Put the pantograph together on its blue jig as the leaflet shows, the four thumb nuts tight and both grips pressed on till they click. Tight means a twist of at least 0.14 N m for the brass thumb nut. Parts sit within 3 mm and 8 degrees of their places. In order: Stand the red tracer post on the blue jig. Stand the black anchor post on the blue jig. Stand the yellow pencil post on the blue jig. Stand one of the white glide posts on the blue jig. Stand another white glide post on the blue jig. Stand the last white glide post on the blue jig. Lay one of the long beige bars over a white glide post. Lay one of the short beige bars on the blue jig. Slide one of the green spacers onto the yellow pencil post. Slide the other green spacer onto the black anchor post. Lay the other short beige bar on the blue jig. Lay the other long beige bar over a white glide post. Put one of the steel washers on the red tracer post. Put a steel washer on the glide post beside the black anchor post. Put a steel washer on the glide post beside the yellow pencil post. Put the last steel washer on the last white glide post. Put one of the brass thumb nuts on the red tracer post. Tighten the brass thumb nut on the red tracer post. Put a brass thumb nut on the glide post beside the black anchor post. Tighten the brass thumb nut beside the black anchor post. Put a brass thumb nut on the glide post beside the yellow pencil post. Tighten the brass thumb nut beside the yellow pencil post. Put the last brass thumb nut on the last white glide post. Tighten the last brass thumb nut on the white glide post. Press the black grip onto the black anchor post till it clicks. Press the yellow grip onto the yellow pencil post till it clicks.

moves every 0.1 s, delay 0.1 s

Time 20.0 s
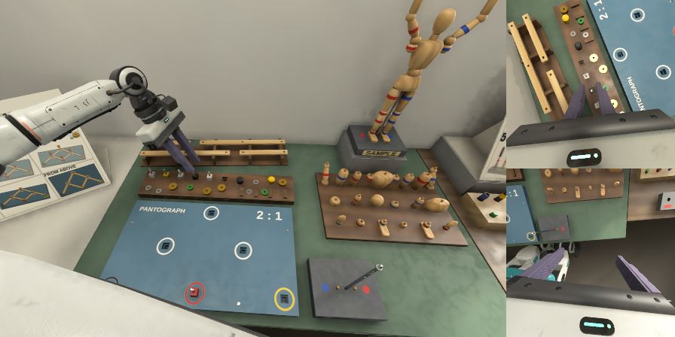C551 R598569257500600500596500473128e635532199 L456623354536592489472499404027e393559297 E516550

hold
hold
hold
hold
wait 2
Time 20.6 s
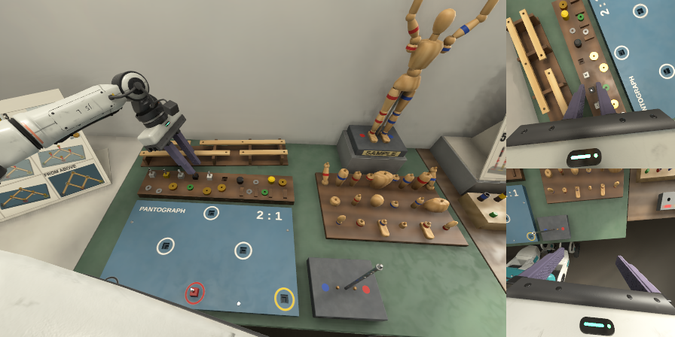C551 R598569257500600500596500473128e635532199 L456624354536593490473500404027e392559297 E516550

L500512500
L500523500
L500518500
L501507500
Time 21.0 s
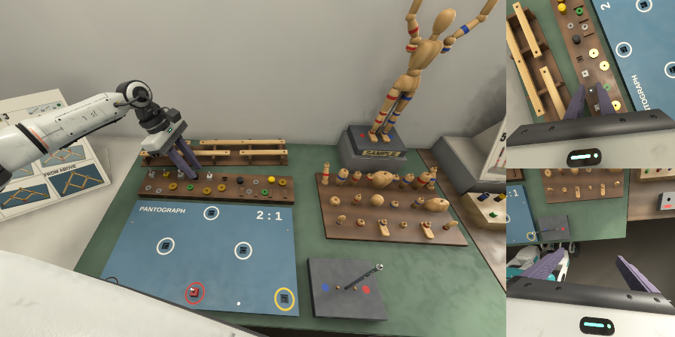C551 R598569258500600500596500473128e635532199 L456630354536593489473499404027e393560297 E516550

hold
hold
L500500500500500500473
hold
hold
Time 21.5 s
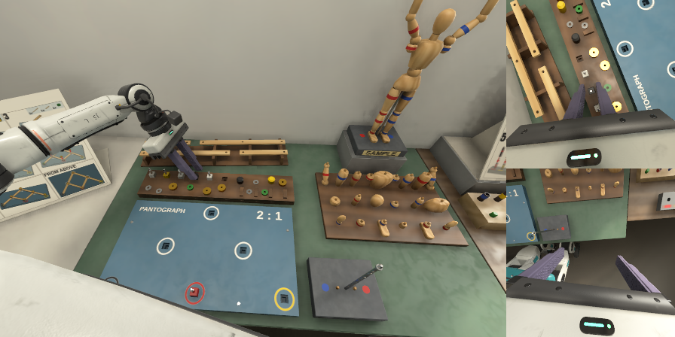C551 R598569257500600500596500473128e635531199 L456631354536593489473500404027e393561296 E516550

hold
hold
hold
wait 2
L499494500
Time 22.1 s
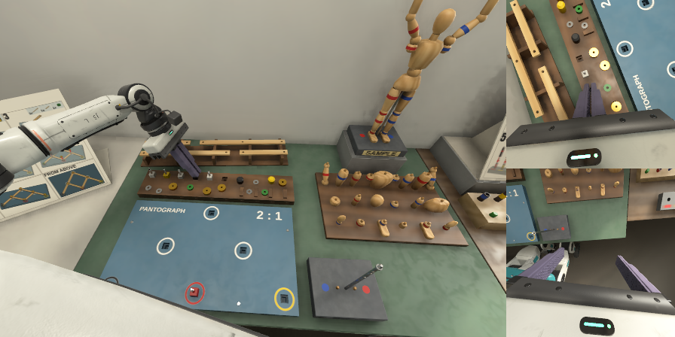C551 R598569257500600500596500473128e635531199 L456631354536593489473500404005e393561296 E516550

L499488500
L500482500
L500477499
L498469496
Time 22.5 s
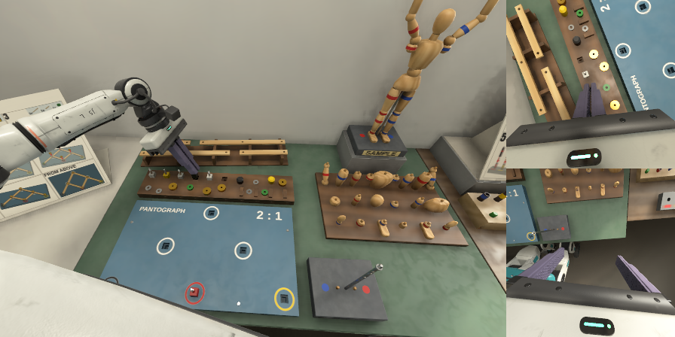C551 R598569257500600500596500473128e635531199 L456625354536593490473500404005e392558296 E516550

L496464490
L490467476
L483475462
L479483455
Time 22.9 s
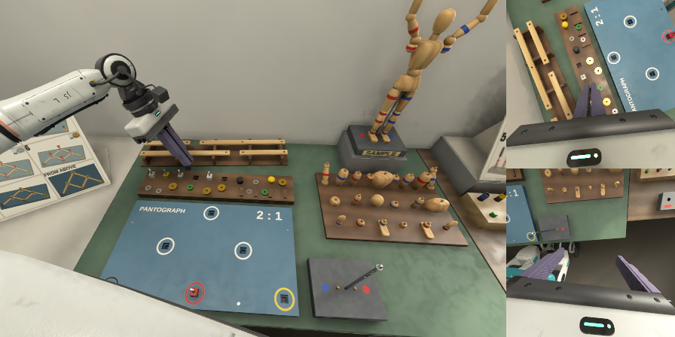C551 R598570257500600500596500473128e635531199 L453612348536593490473500404005e387554293 E516550

L478488452
L479492451
L479496451
L478498451
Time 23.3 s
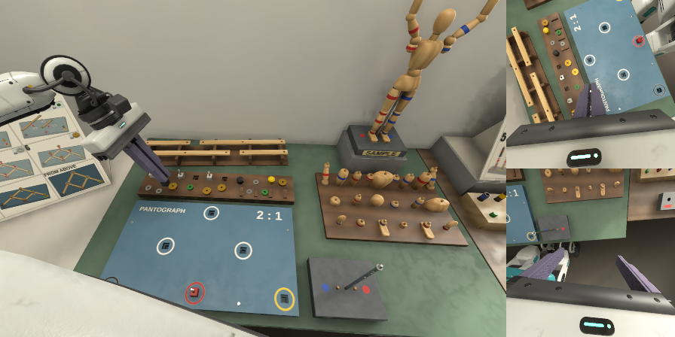C551 R598569257500600500596500473128e635532199 L444606328536593491473501404005e373543276 E516550

L477500451
L478503451
L478505451e497461452
L478507452e502466453
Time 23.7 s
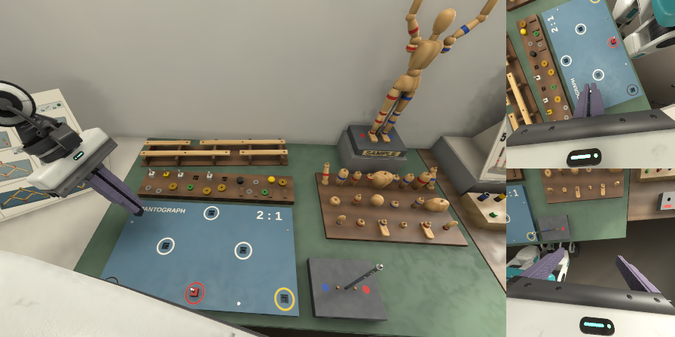C551 R598569257500600500596500473128e635532199 L435606306536593490473500404005e366524255 E516550

L478510453e506470456
L479516454
L481520457
R500500500 L485525467
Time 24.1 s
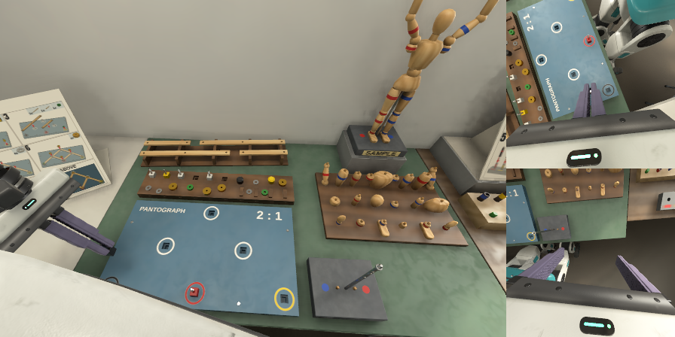C550 R596568254500600500596500472128e632530196 L423611281537592490472500404005e368507232 E516550

L489527478
L494523489
L498516497
L500509500
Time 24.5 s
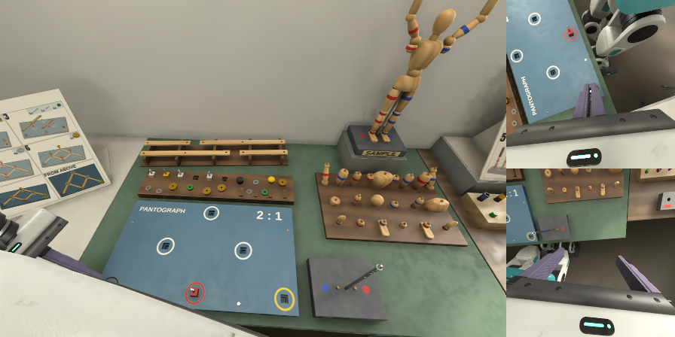C550 R596568254500600500596500472128e632531196 L419621273537592489472500404005e368507232 E516550

L500504501
L500501500
hold
hold
hold
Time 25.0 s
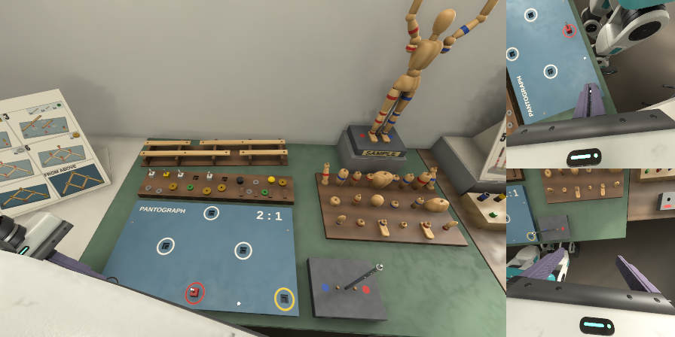C550 R596568254500600500596500472128e632531196 L419623273536593489472500404005e367508234 E516550

hold
L499502501
L499505501
L499508500
L500510500
L500510500
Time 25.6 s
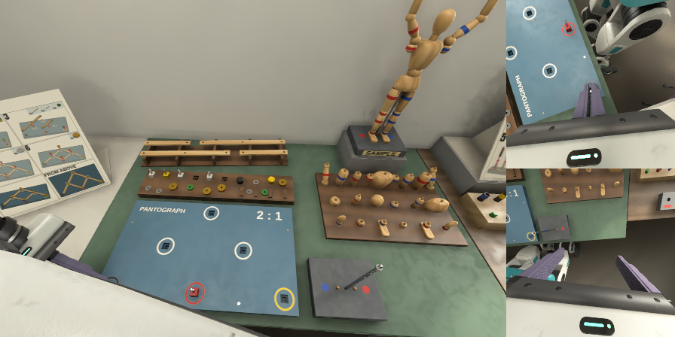C550 R596568254500600500596500472128e632531196 L418625273536593489472500404005e367509236 E516550

L500508500
L500507500
L499507500
L499504500
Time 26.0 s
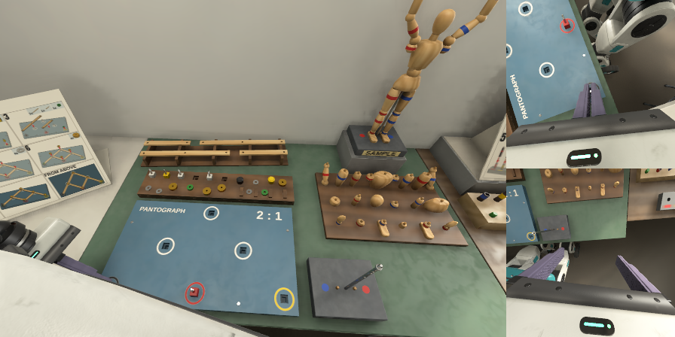C550 R596569254500600500596500472128e632531196 L419629273536593489472500404005e366511239 E516550

hold
hold
hold
L499501500500500501523
hold
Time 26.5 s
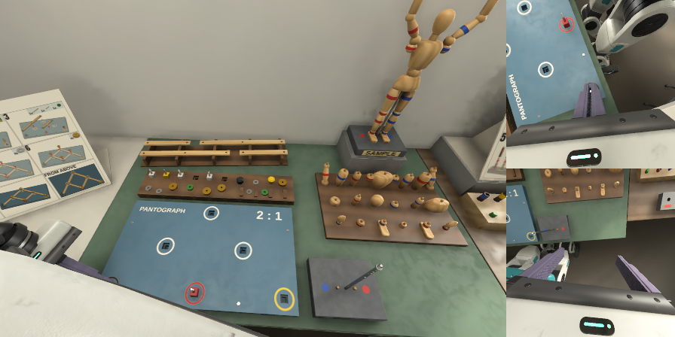C550 R596569254500600500596500472128e632531196 L419630273536593489472500404005e366512239 E516550

hold
L499501500500500500500
hold
hold
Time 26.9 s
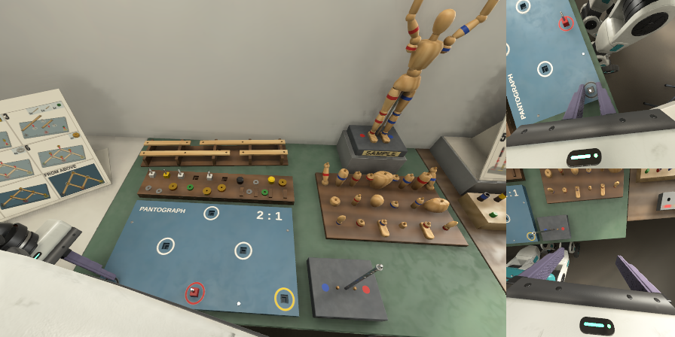C550 R596568254500600500596500472128e633531196 L418630273536593489472500404028e366511239 E516550

L501494500
L501485500
L501476506
L502471516
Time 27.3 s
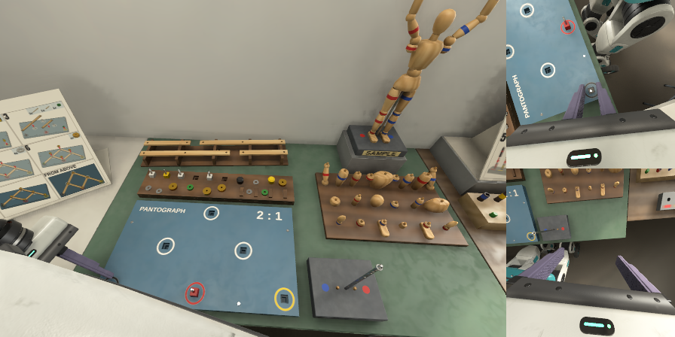C550 R596568254500600500596500472128e633530195 L419624274536593489472500404028e367509236 E516550

L505473528e498506499
L507480541
L508487549
L508491551
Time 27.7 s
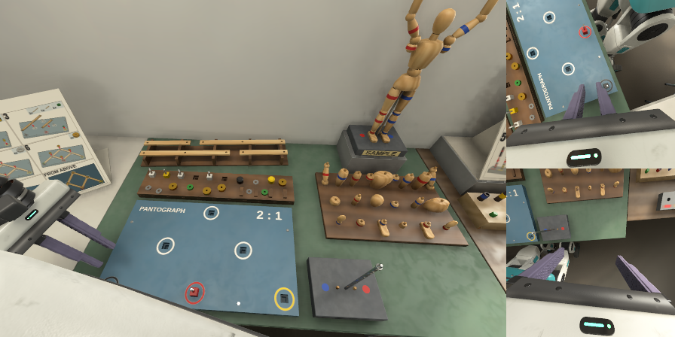C551 R598569258500600500596500473128e635532199 L422616289536593490473500404028e368512238 E516550

L508494551
L509496552
L509499552
L508500552
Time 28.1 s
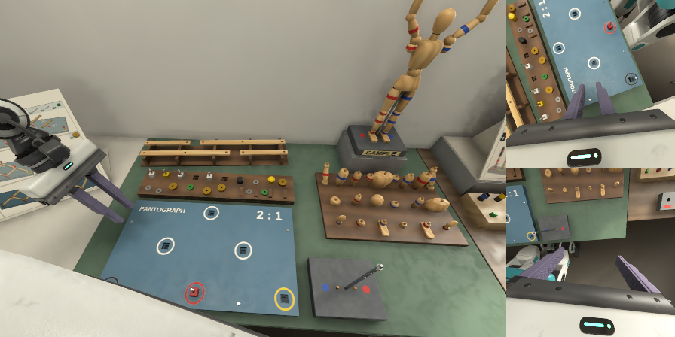C551 R598569258500600500596500473128e635531199 L426613312536593489473499404028e366526255 E516550

L508501552
L508503552
L508505552
L508507551e524523538
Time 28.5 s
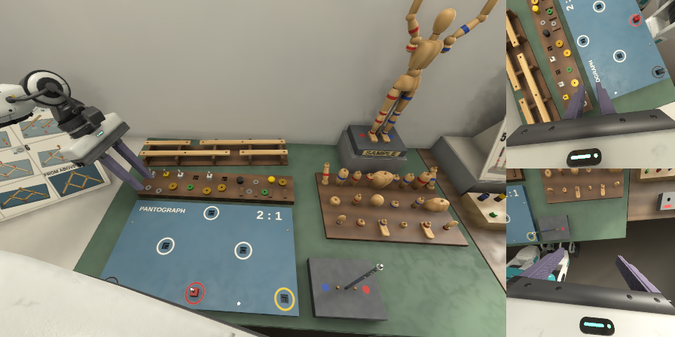C551 R598569257500600500596500473128e635531199 L429614335537592489473499404028e371541273 E516550

L507511546
L505515538
L503518525
L501517512
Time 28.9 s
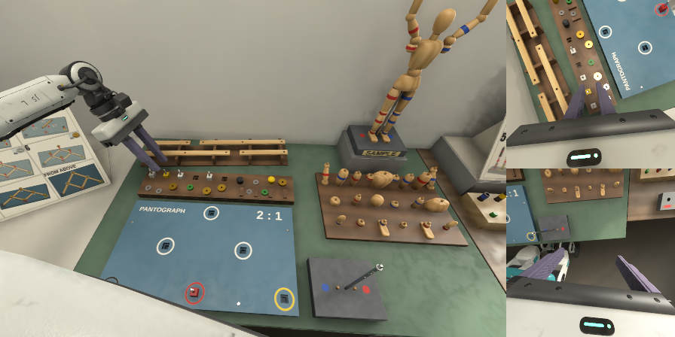C551 R598569257500600500596500473128e635531199 L433621354537592488473499404028e384552291 E516550

L499512503
L499507500
hold
hold
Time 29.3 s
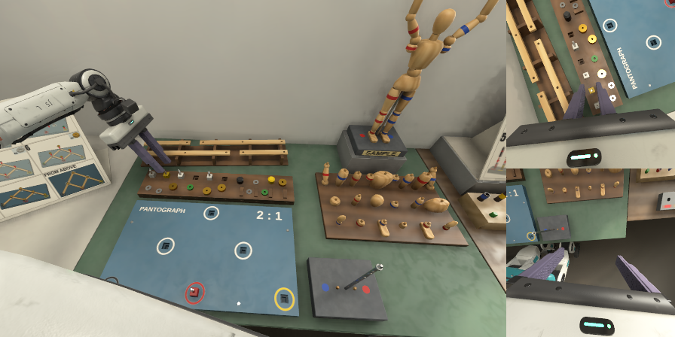C551 R598569257500600500596500473128e635532199 L432624355536593489473499404028e385553291 E516550

hold
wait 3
L499512499
L499522499
L500518500
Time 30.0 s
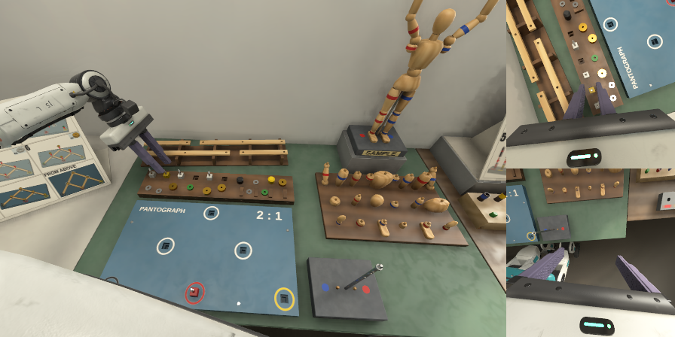C551 R598569257500600500596500473128e635531199 L432626355536593490473500404028e385554291 E516550

L500507501
hold
hold
L500500500500500500472
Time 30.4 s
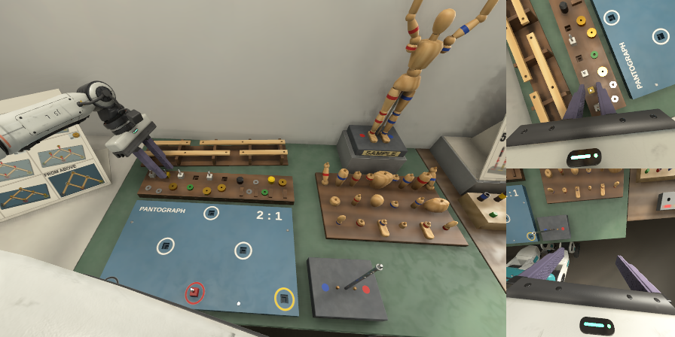C551 R598569257500600500596500473128e635531199 L432631355536593489473500404028e386556291 E516550

hold
hold
hold
hold
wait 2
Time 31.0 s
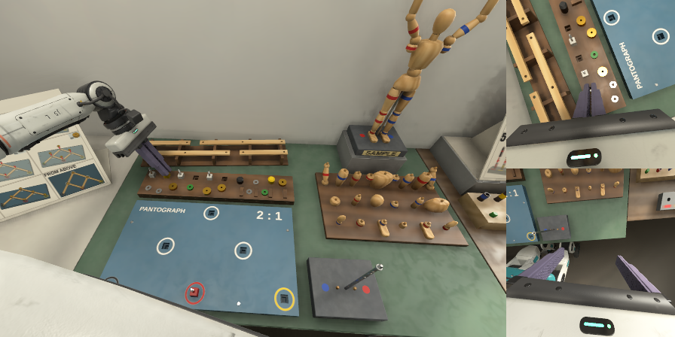C551 R598569257500600500596500473128e635532199 L432631355536593489473500404005e386556291 E516550

hold
L500495500
L500488500
L500482500
L500477499
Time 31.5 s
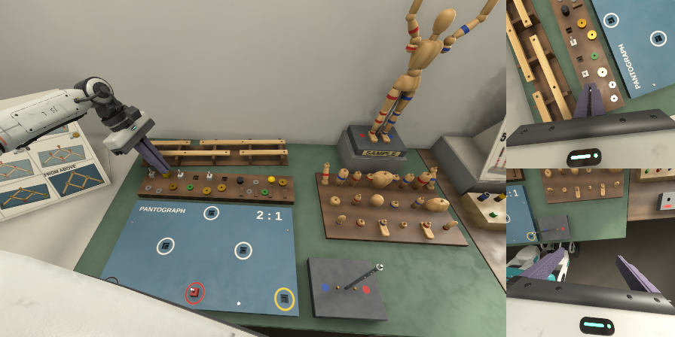C551 R598569257500600500596500473128e635532199 L432627355536593490473500404005e385555291 E516550

L503470496
L509466491
L520470480
L530477470
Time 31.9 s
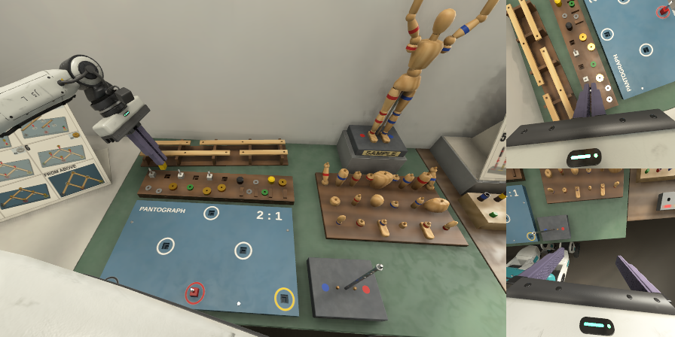C551 R598569257500600500596500473128e635531199 L435614352536593490473500404005e383551290 E516550

L535484465
L537489464
L537492463
L538494463
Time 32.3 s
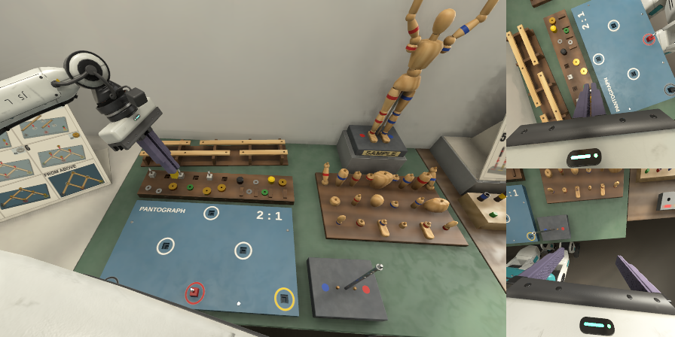C551 R598569257500600500596500473128e635532199 L453607335535593490473500404005e379548285 E516550

L538496463
L538497463
L538498463
L538499463
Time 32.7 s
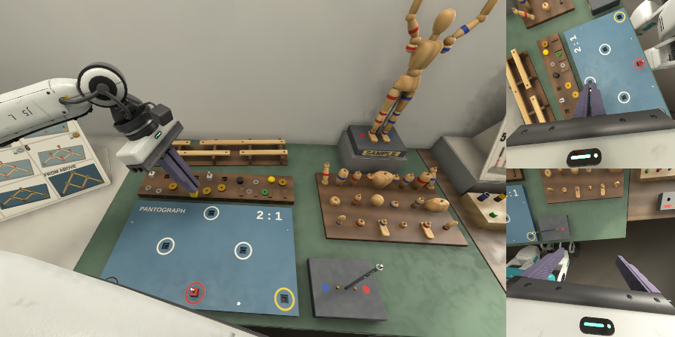C551 R598569257500600500596500473128e635531199 L467606320536593490473500404005e380549286 E516550

L537500463e513507514
L537501463
L538502463
L538503463
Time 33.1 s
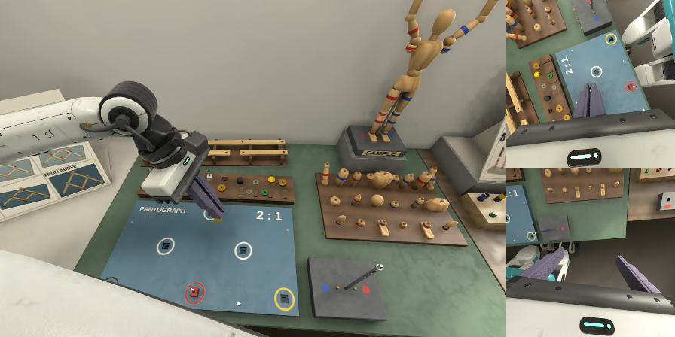C550 R596568254500600500596500472128e632531196 L483605302536593489472500404005e385552292 E516550

L537504463
L537506463
L537508464
L536510464
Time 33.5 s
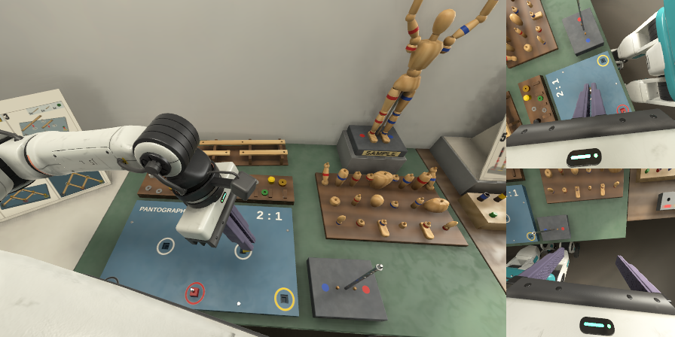C550 R596569254500600500596500472128e632531196 L500607285536593489472500404005e400560302 E516550

L535514464
L534517466
L527522474
L518524482
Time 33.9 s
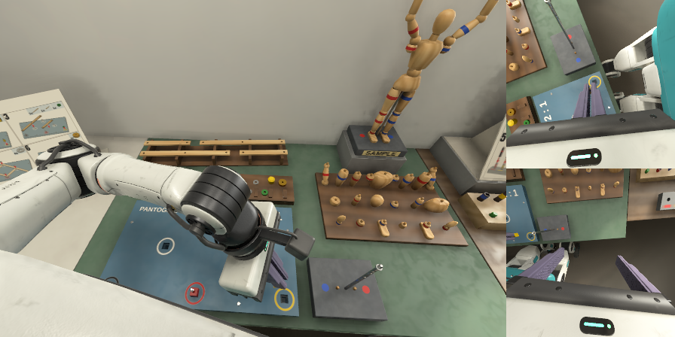C550 R596569254500600500596500472128e632531196 L515614270535593489471500404005e422570307 E516550

L509521491
L503516497
L500509500
L500503501
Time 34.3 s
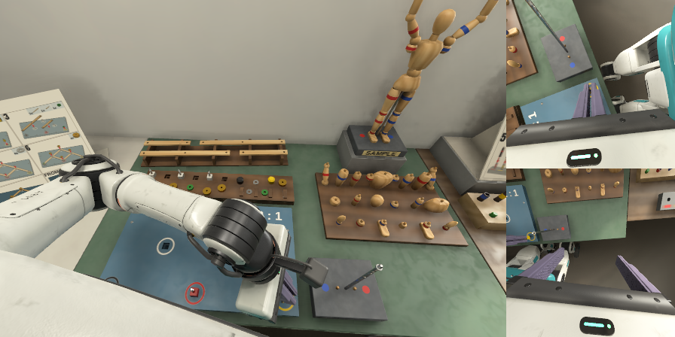C550 R596569254500600500596500472128e632531196 L518623267536593489472500404005e427577304 E516550

hold
hold
L499500500
hold
hold
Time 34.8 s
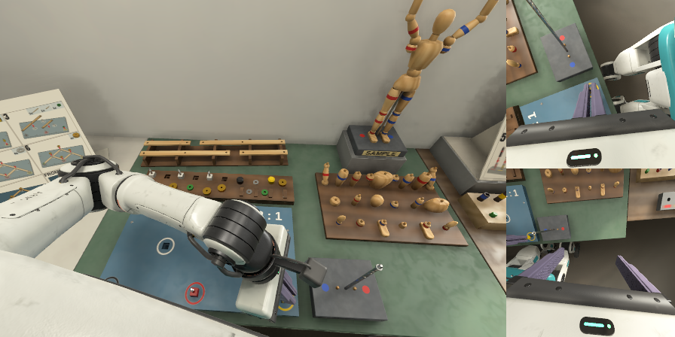C550 R596569254500600500596500472128e632531196 L518623267536593489472500404005e427577304 E516550

hold
L500503500e500498502
L500506501
L500508501
L500510500
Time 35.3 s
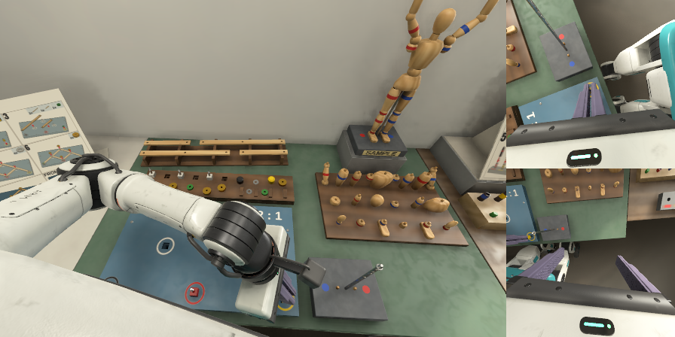C551 R598569257500600500596500473128e635532199 L520625269536593490473500404005e428577306 E516550

L500510500
L500508500
L500507500
L500510500
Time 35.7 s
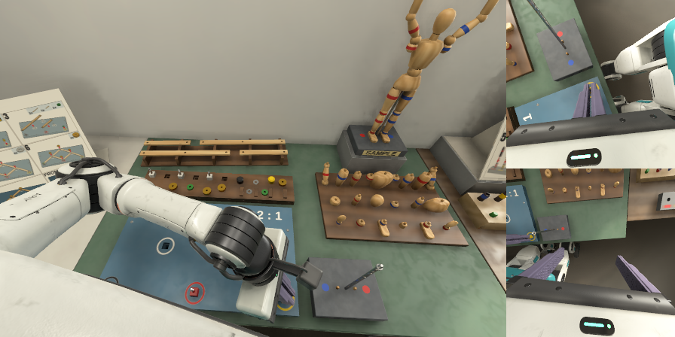C551 R598569257500600500596500473128e635531199 L520628269536593490473500404005e427578304 E516550

hold
hold
L499506500
L499504501500499501500
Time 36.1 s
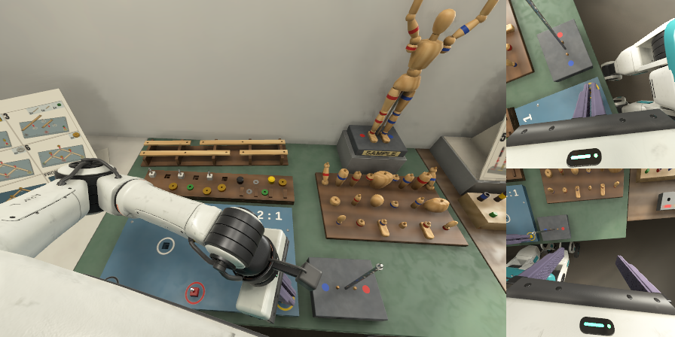C550 R598569258500600500596500473128e635532199 L520629269537592490472500404005e427579304 E516550

L499503501500495501500
L499503501500492501500
L499503501500491501500
L499503501500491501500
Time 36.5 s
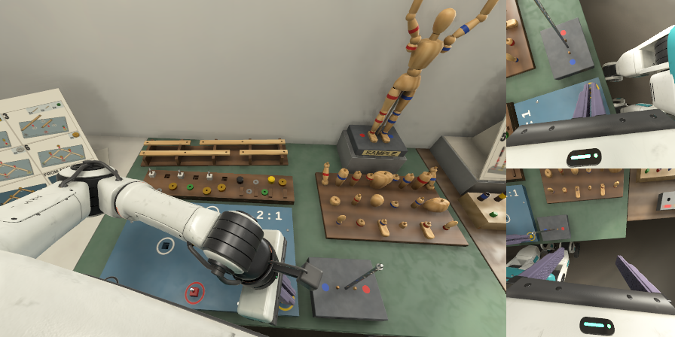C551 R598569257500600500596500473128e635531199 L520628269538592493481500402005e427580303 E516550

L499503501500492501500
L499503501500495501500
L499503500500503501500
L499503500500510501500
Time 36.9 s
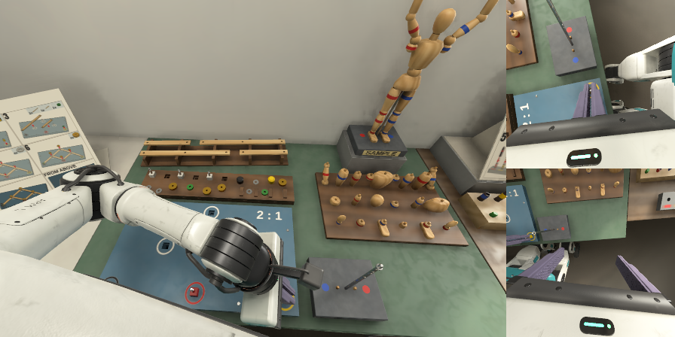C551 R598569257500600500596500473128e635531199 L520628270538593496488500401005e428581303 E516550

L499503500500513500500
L499503500500513500500
L499502500500511501500
L499501500500510501500
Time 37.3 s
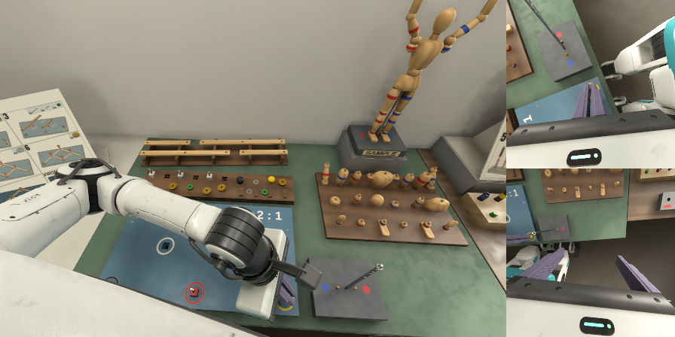C551 R598569257500600500596500473128e635531199 L520629269536592488469500405005e427579304 E516550

L499500499500509500500
L499500500500508500500
L499500500500501501500
L499500501501493501500
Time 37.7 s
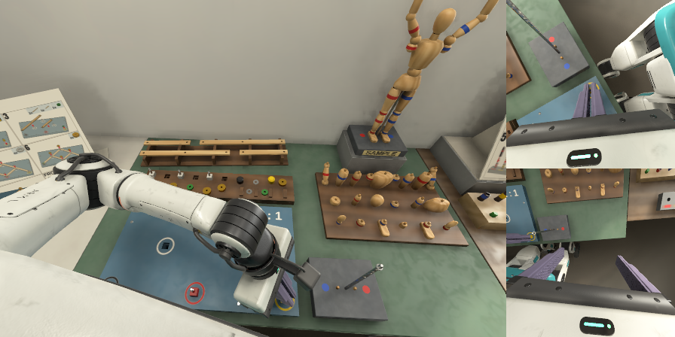C551 R598569257500600500596500473128e635531199 L520629269535592484458500409005e427577306 E516550

L499500501501489500500
L499501501500489500500
L499504501499493501500
L499507500
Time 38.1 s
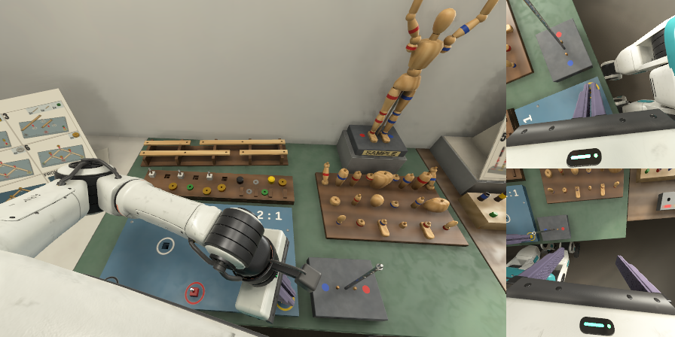C551 R598569257500600500596500473128e635531199 L520629269537592490472501404005e426579304 E516550

L499506500
hold
hold
L499501500500500501523
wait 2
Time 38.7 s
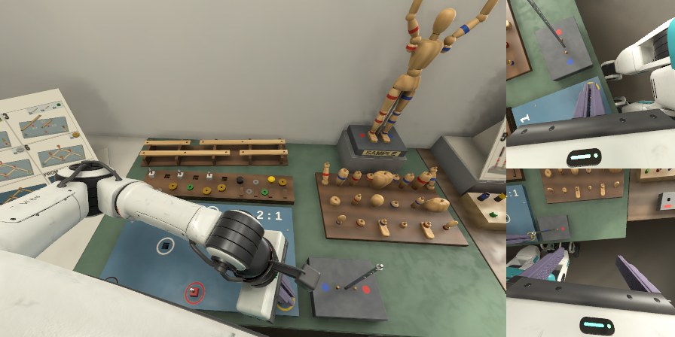C551 R598569257500600500596500473128e635531199 L520631269537593490473500404005e426580304 E516550

hold
hold
L501500500
L501494500
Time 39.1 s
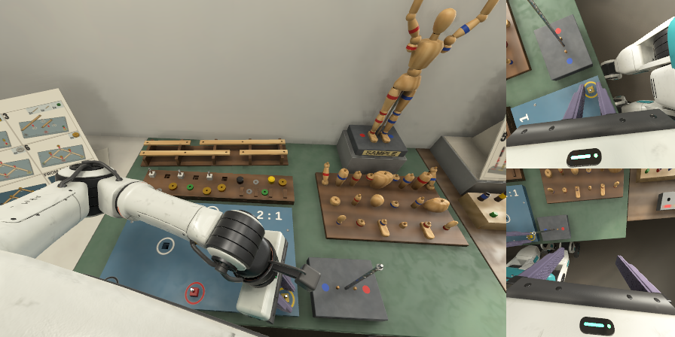C551 R598569257500600500596500473128e635531199 L520631269536593490473500404028e426580304 E516550

L500484500
L497476506500499499500
L490472516500497499500
L482474528500495499500
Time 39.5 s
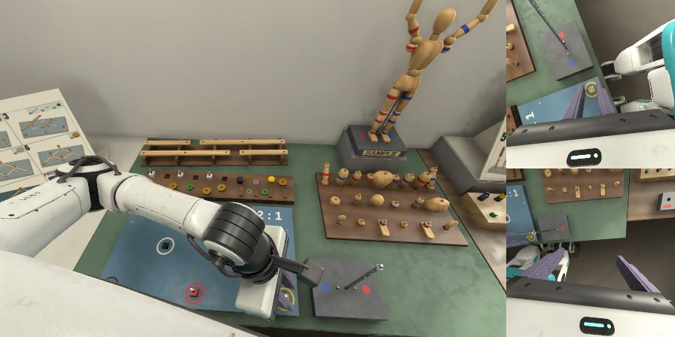C551 R598569257500600500596500473128e635531199 L519623271537592490474500403028e425575306 E516550

L477481538499494498500
L473488544499494498500
L472492547500494498500
L472494547500494498500
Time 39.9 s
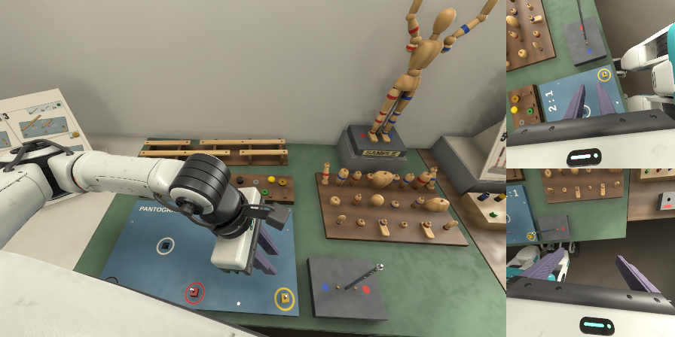C551 R598569257500600500596500473128e635531199 L509616286540592492482500402028e410568305 E516550

L471495546500494498500
L471497547500494498500
L471499547500493498500e473483484
L472500547500493498500e480485487
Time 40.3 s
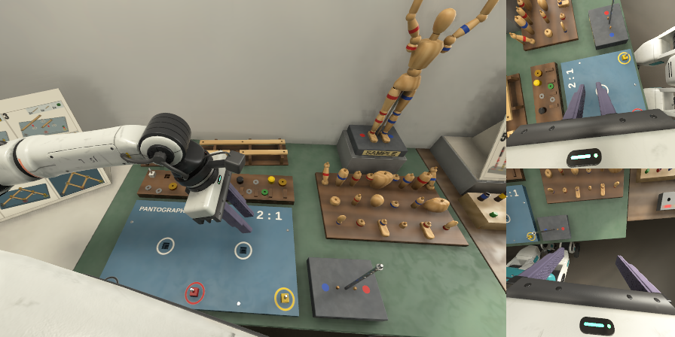C551 R598569257500600500596500473128e635531199 L495613309544590496492500400028e391558295 E516550

L472500547500494498500
L471501547500494498500
L471503547501493498500
L471505546501493498500
